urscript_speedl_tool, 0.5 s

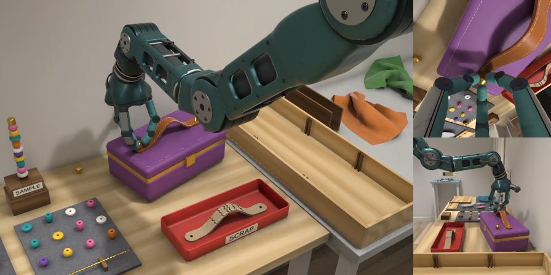R -132 634 929, 14 98 -13, 75 -19 -64, 13, tips 0 -14 152, 13 8 153, -13 8 152. Base. Camera 754, 2 56 83, 100 -3 0

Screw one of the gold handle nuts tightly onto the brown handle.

speedl(in_tool([-0.001, 0.001, 0.000, 0.00, 0.06, -0.32]), a=5)
rq_move(206)
set_thumb([0.000, -0.018, 0.004])
set_index([0.013, 0.007, 0.001])
set_middle([-0.019, 0.010, 0.001])
set_base([0.000, 0.000, 0.000])
